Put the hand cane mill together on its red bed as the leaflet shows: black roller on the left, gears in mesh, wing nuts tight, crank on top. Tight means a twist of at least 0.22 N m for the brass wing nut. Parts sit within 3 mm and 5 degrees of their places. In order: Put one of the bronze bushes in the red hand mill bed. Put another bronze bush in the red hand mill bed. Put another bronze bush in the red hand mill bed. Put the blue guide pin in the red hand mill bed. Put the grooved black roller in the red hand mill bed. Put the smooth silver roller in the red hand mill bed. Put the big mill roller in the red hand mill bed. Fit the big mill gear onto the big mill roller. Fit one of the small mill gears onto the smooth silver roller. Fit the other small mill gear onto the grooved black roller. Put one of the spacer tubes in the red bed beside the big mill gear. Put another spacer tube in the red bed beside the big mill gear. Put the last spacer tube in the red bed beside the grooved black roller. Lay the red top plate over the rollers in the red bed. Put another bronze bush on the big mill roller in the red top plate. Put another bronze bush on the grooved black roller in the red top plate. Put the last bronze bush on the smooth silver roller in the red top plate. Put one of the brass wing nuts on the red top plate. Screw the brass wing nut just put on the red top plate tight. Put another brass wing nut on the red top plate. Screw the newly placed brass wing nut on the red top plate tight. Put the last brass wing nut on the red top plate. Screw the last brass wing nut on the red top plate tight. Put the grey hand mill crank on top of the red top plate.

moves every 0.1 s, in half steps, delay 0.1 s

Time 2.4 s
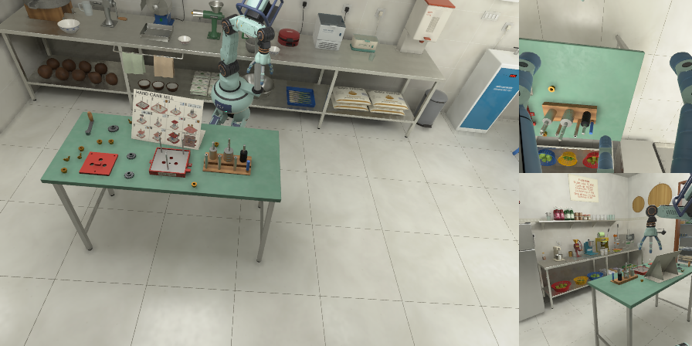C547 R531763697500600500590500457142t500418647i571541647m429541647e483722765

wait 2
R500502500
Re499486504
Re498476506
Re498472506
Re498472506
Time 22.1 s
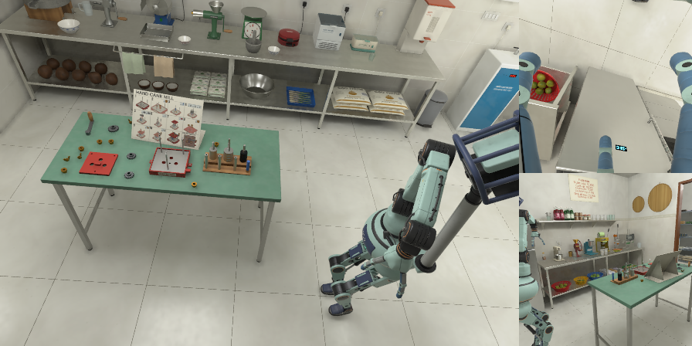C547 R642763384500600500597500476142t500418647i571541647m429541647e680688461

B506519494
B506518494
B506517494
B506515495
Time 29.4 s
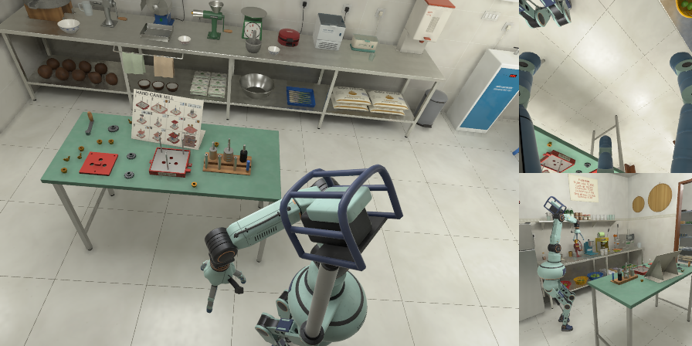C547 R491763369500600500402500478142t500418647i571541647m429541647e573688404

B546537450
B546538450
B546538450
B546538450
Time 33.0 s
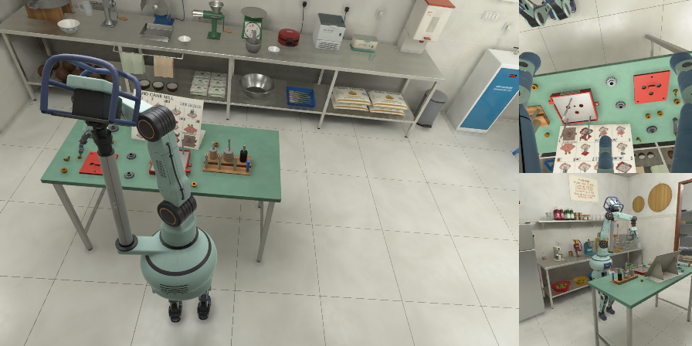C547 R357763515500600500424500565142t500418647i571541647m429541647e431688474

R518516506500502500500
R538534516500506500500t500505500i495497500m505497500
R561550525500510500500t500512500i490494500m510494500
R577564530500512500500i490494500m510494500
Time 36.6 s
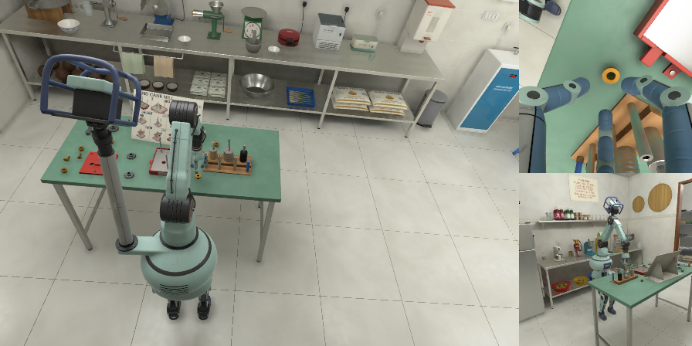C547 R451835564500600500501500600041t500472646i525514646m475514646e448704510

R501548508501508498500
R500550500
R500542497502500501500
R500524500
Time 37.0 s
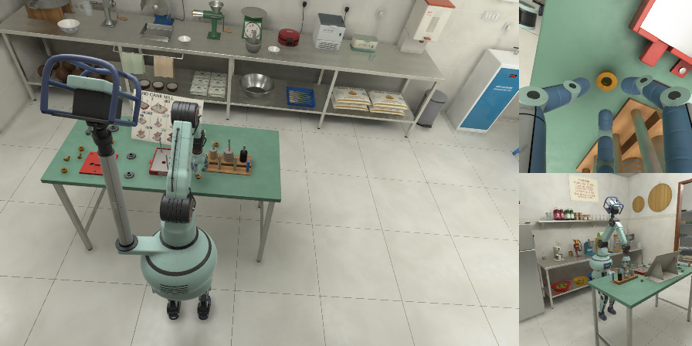C547 R452845566500600500508500600041t500472646i525514646m475514646e449710517

hold
R500500500
hold
R500502500
R500516500
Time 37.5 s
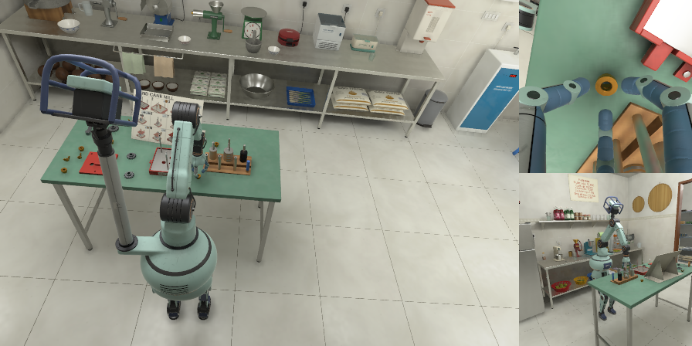C547 R452847566500600500508500600041t500472646i525514646m475514646e449712519

R502528501t500504501i497498501m503498501
R500532503
R499528502t500504500i496498500m504498500
R501516498t500506500i495497500m505497500
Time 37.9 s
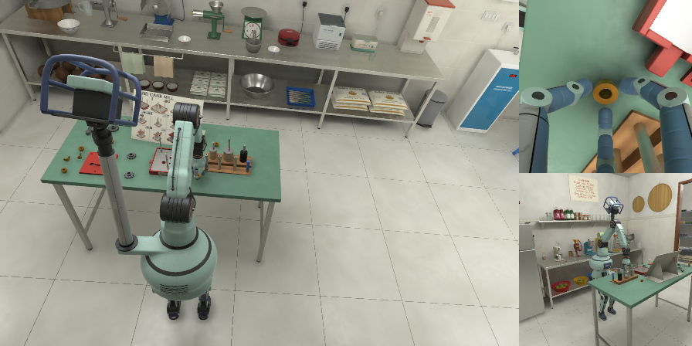C547 R452852566500600500508500600035t500475647i523513647m477513647e449715522

R501504498t500506500i495497500m505497500
Ri495497500m505497500
Rt500501500i499500500m505497500
Rt500506497i492495496m508495496
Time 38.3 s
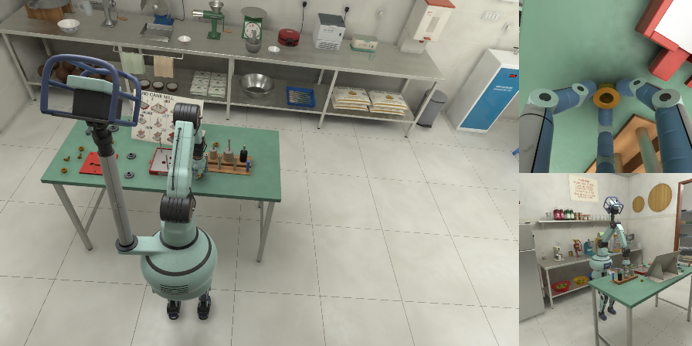C547 R452853566500600500508500600027t500480647i519511648m481511648e449716523

Rt500512494i484491491m515491491
Rt500513494
hold
R499496502m513492493
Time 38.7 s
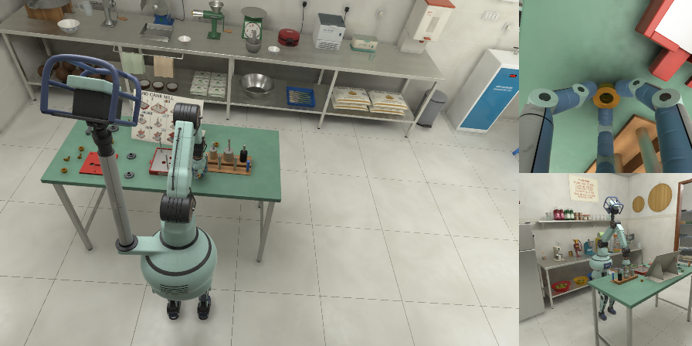C547 R452854566500600500508500600024t500481646i518510646m483510646e449716523

R499478502i485492493
R498454503498502499500
R483434513498506499500
R464422525500510500500
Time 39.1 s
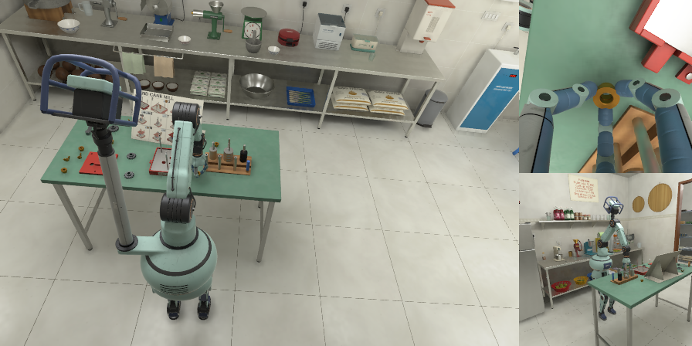C547 R451847567500600500510500600024t500481646i518510646m483510646e449713520

R443424540500514500500i484491492m514492493
R428434551500514500500t500514493i482490490m516490491
R422440555500514500500t500515493i480489489m518489490
R421440556500514500500t500516492i479488488m519489489
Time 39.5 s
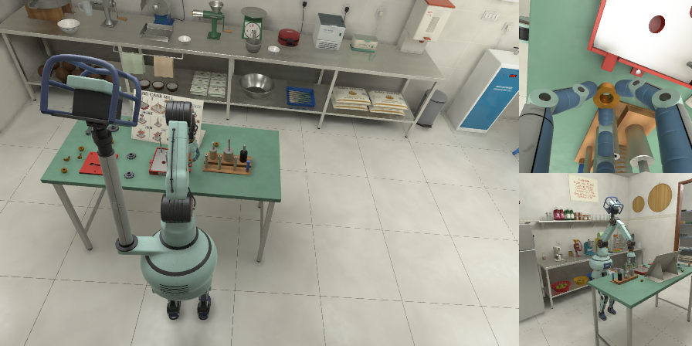C547 R438831576501600500519500598024t500481646i518510646m483510646e443708515

R419450559500514500500
R415462561500514500500
R417482558502514501500
R428504551502514501500
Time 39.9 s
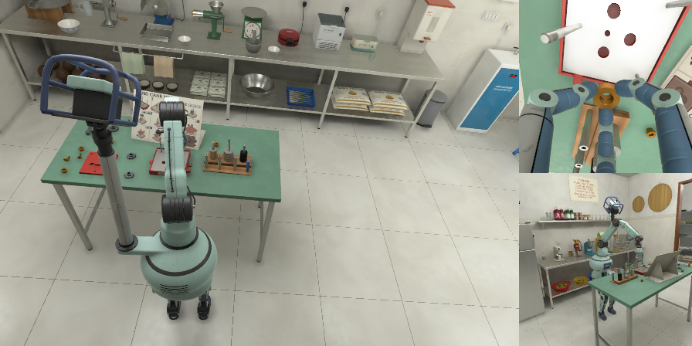C547 R420821589501600500530500595023t500481646i518510646m483510646e436711517

R449534535500510503500
R473560520500506503500
R488582509502504501500
R498588503
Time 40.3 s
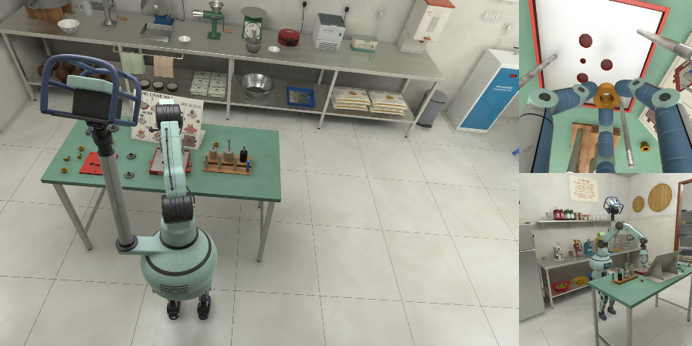C547 R410830596500600500537500593023t500481646i518510646m483510646e430721525

R501572498
R501548498m518488489
R501524498
R501506498500500500500t500513494i482491491m515489491
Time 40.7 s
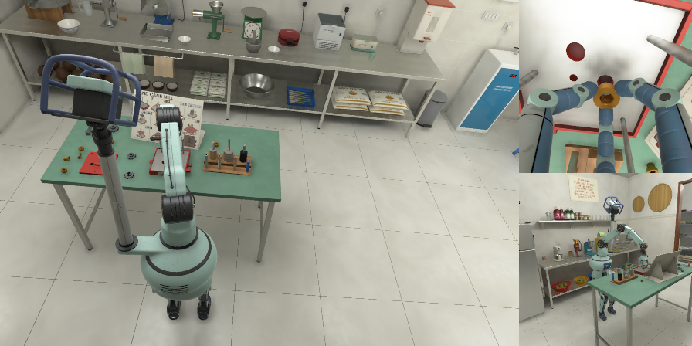C547 R410844596500600500537500593023t500481646i518510646m483510646e428728530

Rt500511496i485492493m512491494
hold
R500500500t500511495
R500504500i486492493m513492493
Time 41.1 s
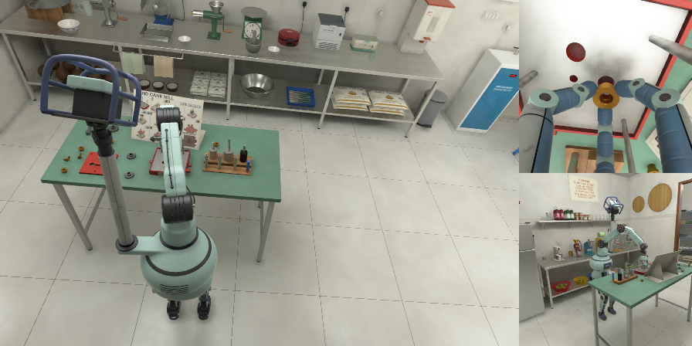C547 R410844596500600500537500593024t500481647i518510646m482509646e428729530

R498508499500500503500
R497510500
R498510499
R498510499
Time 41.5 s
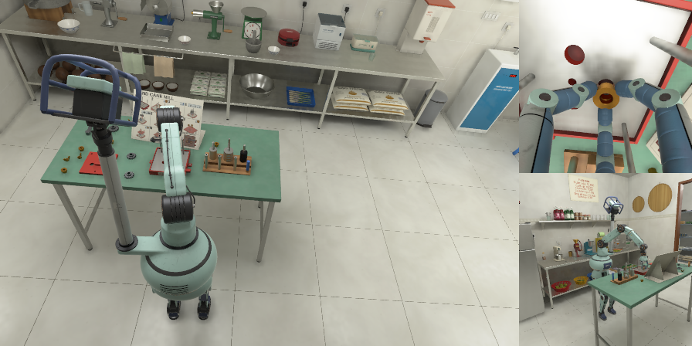C547 R410846596499600500537500593024t500481646i518510646m482510646e428730531

R500510500
R500510500
R500508500
R500506500
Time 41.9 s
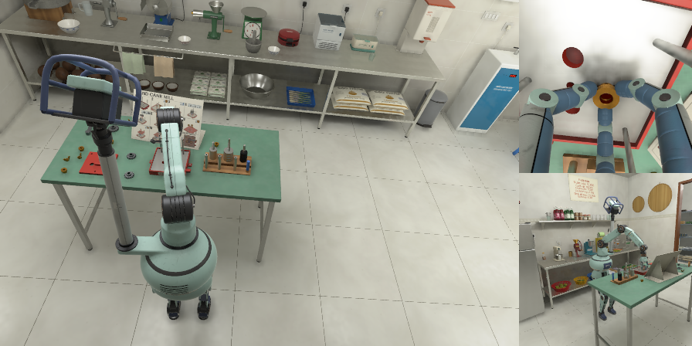C547 R409848596499600500537500593024t500481646i518510646m482510646e428731532

R500502500
hold
hold
Rt500506498i493495497m507496497
Rt500499500i499500500m501500500
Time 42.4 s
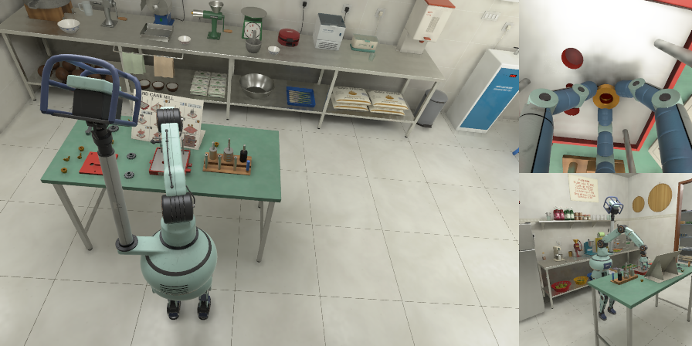C547 R409849596499600500537500593024t500481646i518510646m482510646e428731532

Rt500498500i502501500m498501500
Rt500496500i503502500m496502500
hold
Rm498501500
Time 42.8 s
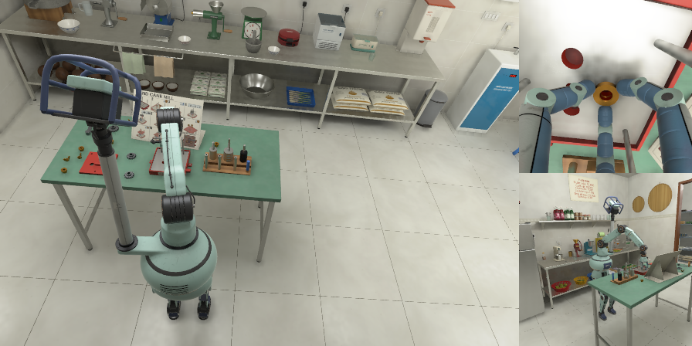C547 R409849596499600500537500593030t500477647i520512647m480511647e428731532

Rt500498500
hold
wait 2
R500476500
R500448500t500496500i503502500m497502500
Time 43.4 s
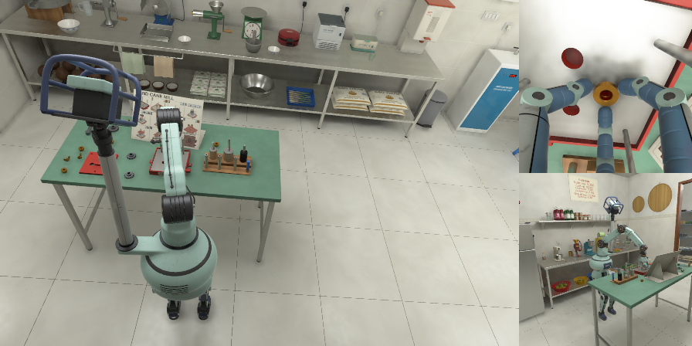C547 R409848596499600500537500593034t500475647i522512647m478512647e428731532

R500418500
R498398499t500497500m497502500
R492390497500506500500
R482400491500512500500
